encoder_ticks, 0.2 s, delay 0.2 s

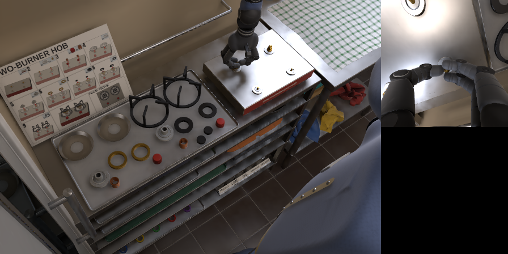R joints 91 61 -107 108 -74 -5 87, 680 -429 83, 1 0 -100, 65 76 0, 0, tips 0 -13 158, 15 4 157, -15 9 159. Torso joints 833. Base. Camera 143 457 1229, 34 -40 -85, -71 -70 4
3081,2737,831,3274,1204,1989,3037,0,0,-13,158,15,4,157,-15,9,159,833,0,0,2048

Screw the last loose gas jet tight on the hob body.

3055,2737,862,3268,1192,1986,3428,0,0,-6,155,15,4,157,-15,5,157,835,0,0,2048
